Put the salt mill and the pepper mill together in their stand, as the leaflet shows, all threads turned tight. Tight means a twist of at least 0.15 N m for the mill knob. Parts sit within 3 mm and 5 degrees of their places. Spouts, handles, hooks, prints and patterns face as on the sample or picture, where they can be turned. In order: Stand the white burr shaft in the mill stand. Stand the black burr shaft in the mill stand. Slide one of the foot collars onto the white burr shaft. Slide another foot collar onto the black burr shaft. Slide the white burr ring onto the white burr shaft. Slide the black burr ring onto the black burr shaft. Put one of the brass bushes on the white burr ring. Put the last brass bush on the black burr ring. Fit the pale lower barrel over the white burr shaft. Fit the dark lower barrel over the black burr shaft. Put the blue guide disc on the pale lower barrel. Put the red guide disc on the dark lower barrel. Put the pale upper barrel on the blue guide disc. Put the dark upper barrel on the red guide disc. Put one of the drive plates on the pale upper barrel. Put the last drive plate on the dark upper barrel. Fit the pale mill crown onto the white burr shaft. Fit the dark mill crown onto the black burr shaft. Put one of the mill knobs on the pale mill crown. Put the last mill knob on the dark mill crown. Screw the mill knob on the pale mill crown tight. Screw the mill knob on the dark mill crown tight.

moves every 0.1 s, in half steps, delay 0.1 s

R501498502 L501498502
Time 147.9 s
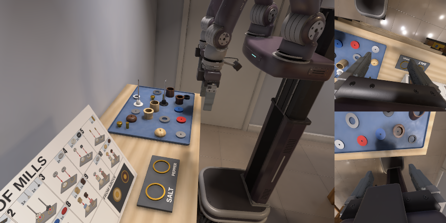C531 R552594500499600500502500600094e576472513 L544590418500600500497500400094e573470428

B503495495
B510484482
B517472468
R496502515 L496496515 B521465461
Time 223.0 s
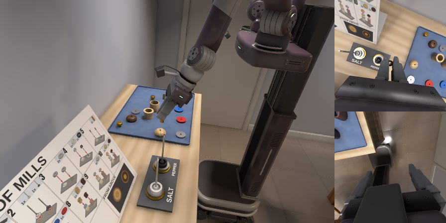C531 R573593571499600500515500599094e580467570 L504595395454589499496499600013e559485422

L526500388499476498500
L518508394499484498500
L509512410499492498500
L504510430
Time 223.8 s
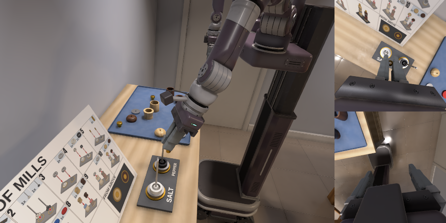C531 R573593571499600500515500599094e580467570 L509598364457590493481499598013e563495405

hold
L487498492
L472498481
L469502480
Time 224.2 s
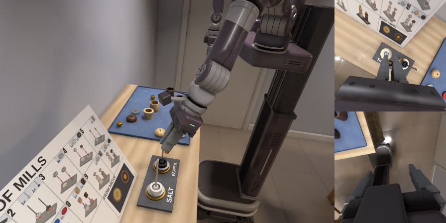C531 R573593571499600500515500599094e580467570 L506598362457590493481499598013e562497405

L474504484498498501500
L484506492
L493510497498500501500
L500514500
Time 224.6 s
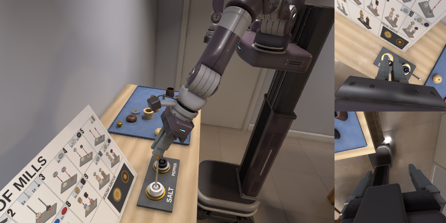C531 R573593571499600500515500599094e580467570 L501600360457590492481499598013e560502404

L501516502
L501512502
L500508500
hold
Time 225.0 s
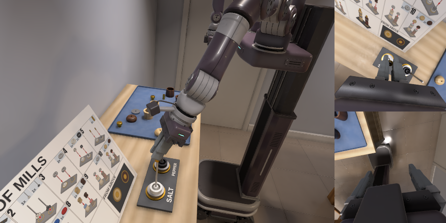C531 R573593571499600500515500599094e580467570 L501603360457590492481499598013e560505404

hold
hold
hold
L503504505499500506500
L506512505498500511500
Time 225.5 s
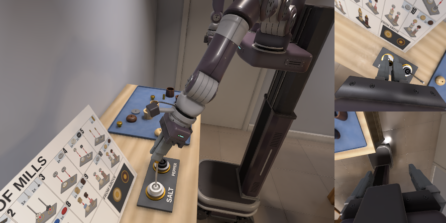C531 R573593571499600500515500599094e580467570 L501604360456590492481500598013e560506404

L510524503498500511500
L507532500
L504550502500500503500
L502564503
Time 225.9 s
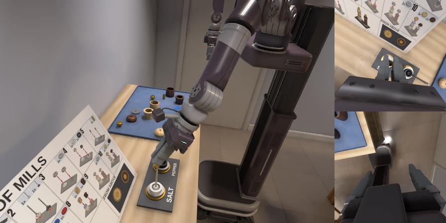C531 R573593571499600500515500599094e580467570 L502610360451587491481499598013e561512402

L501570502
L503568500
L504554502
L504538502
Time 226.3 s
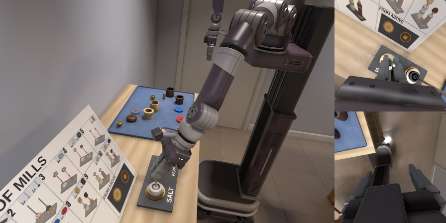C531 R573593571499600500515500599094e580467570 L502624360451587491481499598013e560523402

L501524502
L501514502
hold
hold
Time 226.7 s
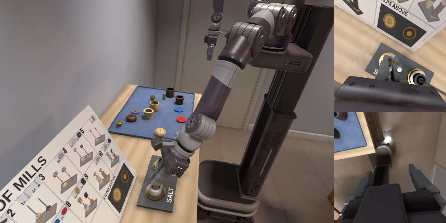C531 R573593571499600500515500599094e580467570 L502630360451586491481499598013e561530402

hold
L504498502500500500510
hold
hold
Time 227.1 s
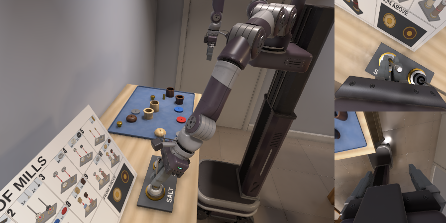C531 R573593571499600500515500599094e580467570 L502631360451587491481499598023e561530402

hold
L510494503
L525488504
L551482513
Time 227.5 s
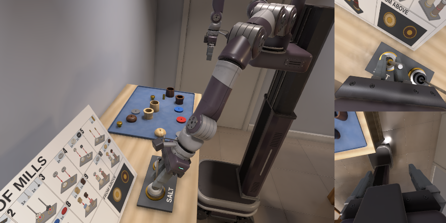C531 R573593571499600500515500599094e580467570 L503630360451587491481499598023e561530402

L576474527
L580476551500502500500
L560486577502508499500
L534496599502514499500
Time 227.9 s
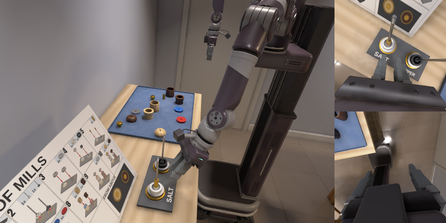C531 R573593571499600500515500599094e580467570 L517626367450586491482500598023e567518402

L507502613500522500500
L491504617500530500500
R501500502 L486504618502532499500
L487502620503534500500
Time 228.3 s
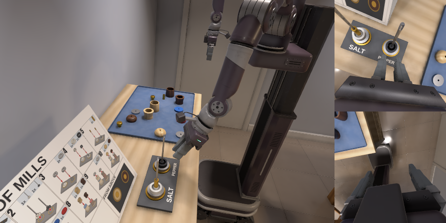C531 R573593571499600500515500599094e580467570 L518627394450587501502500600023e566513414

L486500618503534500500
L487498620501534502500
L490498620501536502500
L491498617500536500500
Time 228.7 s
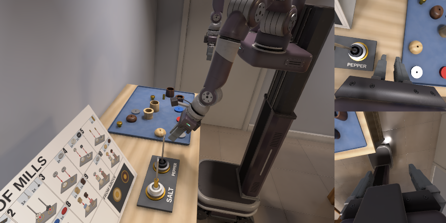C531 R573593571499600500515500599094e580467570 L515627419451586513526500596023e562512425

L491498617500534500500
L492498619503534500500
L492500619503534500500
L493500618501534502505
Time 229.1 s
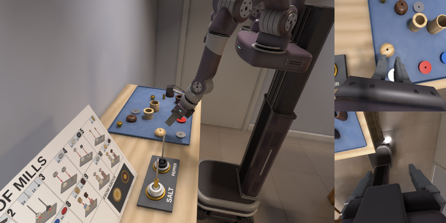C531 R573593571499600500515500599094e580467570 L513627441456587523547500589023e558511435

L493500618501534502500
L494500620503536500500
L493500618503536500500
L493500618501534502500
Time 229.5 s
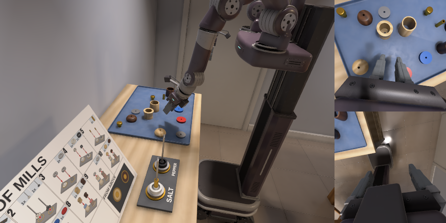C531 R573593571499600500515500599094e580467570 L512628466463587533567500574028e553511448

L493500618501534502500
L493500618503534500500
L493502618503534500500
L492502616501532502500
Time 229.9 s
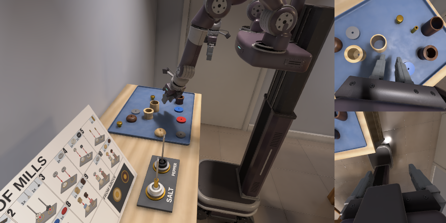C531 R573593572499600500515500599094e580467570 L510629494473587542585500553028e548513467

L491502615501524502500
L492502609503516500500
L491502600
L491500583501504502500
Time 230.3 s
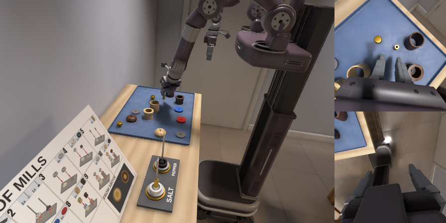C531 R573593572499600500515500599094e580467570 L508630517479586546591500542028e546516482

L494498556
L496498532
hold
hold
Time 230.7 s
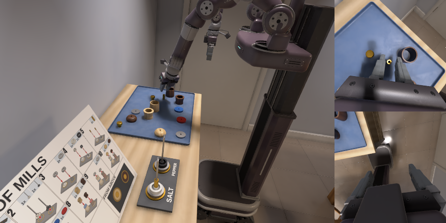C531 R573593572499600500515500599094e580467570 L507630525479586546591501541028e547517487

hold
hold
hold
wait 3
L503514498
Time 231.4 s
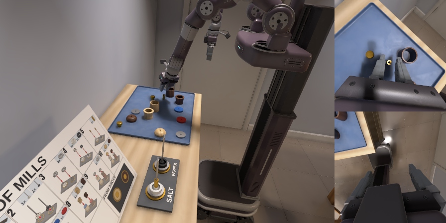C531 R573593572499600500515500599094e580467570 L507630525479586546591501541028e547517487

L503532498
L502540499502498499500
L502540499
L503528498500500500500
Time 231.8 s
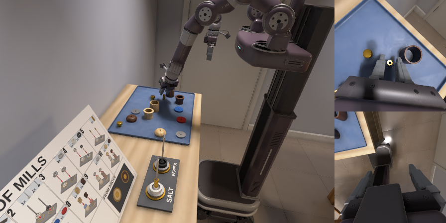C531 R573593572499600500515500599094e580467570 L507637525479586546591500542028e546523487

L500510497
L502502499
hold
L502498499
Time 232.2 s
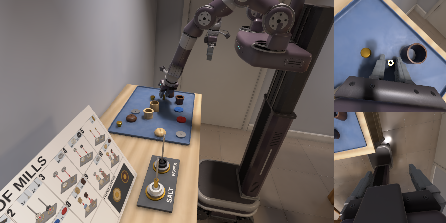C531 R573593572499600500515500599094e580467570 L507640525479586546591500541028e546527487

L502498499500500500472
hold
hold
hold
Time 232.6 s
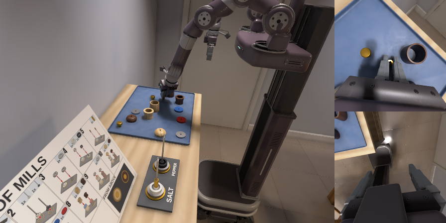C531 R573593572499600500515500599094e580467570 L507640525479586546591500541013e546527487

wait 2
L502486489
L503472473
L505458445500498500500
L508452418500494500500
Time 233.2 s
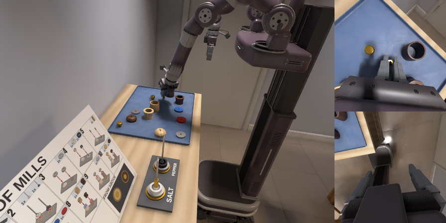C531 R573593572499600500515500599094e580467570 L507635519478586546591500542013e546521483

L508452401499486498500
L508456394499478498500
L508460391496474498500
L507464389496470498500
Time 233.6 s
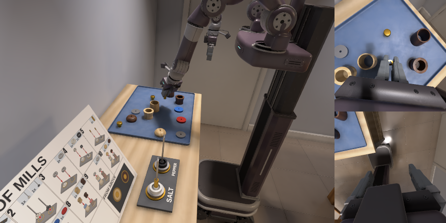C531 R573593572499600500515500599094e580467570 L508625496472586542584500555013e548510469

L506466392498468497500
L507466389498466497500
L507468387496466498500
L507470389497468500500
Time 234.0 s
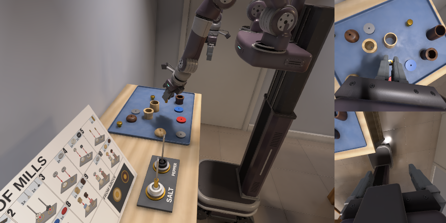C531 R573593572499600500515500599094e580467570 L509619475466587535570499571013e552504459

L507470389499468498500
L506468385498466497500
L507470387498466497500
L506470388498468497500
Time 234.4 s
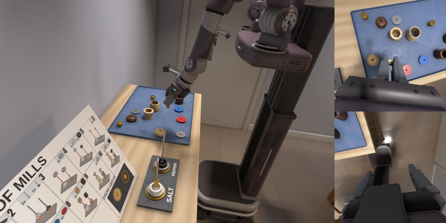C531 R573593571499600500515500599094e580467570 L511612448459588524549499587013e557496443

L506470385498466497500
L507472387496466498500
L507472387497468500500
L509472388499468498500
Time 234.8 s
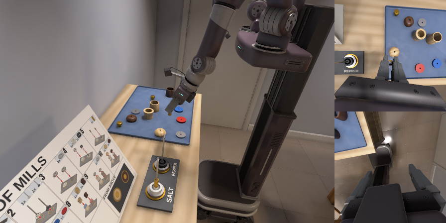C531 R573593571499600500515500599094e580467570 L512606424456589513526499596013e561491431

L510472387498470497500
L509472388498474497500
L508472394499482498500
L508476408
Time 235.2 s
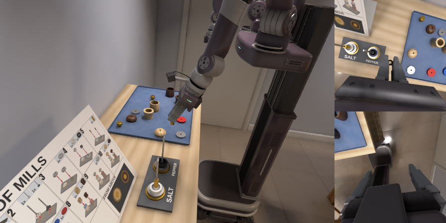C531 R573593571499600500515500599094e580467570 L513600400456590504508499600013e563487420

L507480434
L504486460498498501500
L503492483
hold
